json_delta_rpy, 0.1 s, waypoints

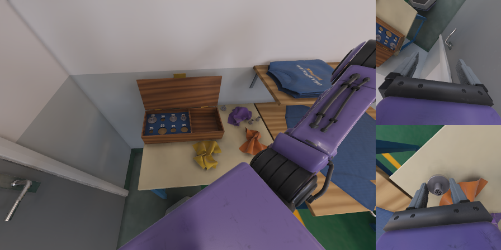R 96 -555 58, 0 0 -100, 78 62 0, 53. L 471 351 616, 0 0 -100, 0 100 0, 94. Base. Head -31 54. Camera 113 -38 740, 50 -30 -81, -52 -85 0

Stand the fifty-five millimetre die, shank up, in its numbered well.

{"right": {"position": {"x": 0.6, "y": 0.0, "z": 2.2}, "rotation": {"roll": 0.0, "pitch": -0.2, "yaw": -0.5}, "grip": 0.46}, "left": {"position": {"x": -0.1, "y": 0.3, "z": -0.3}}, "head": {"pan": 0.8, "tilt": 0.0}}
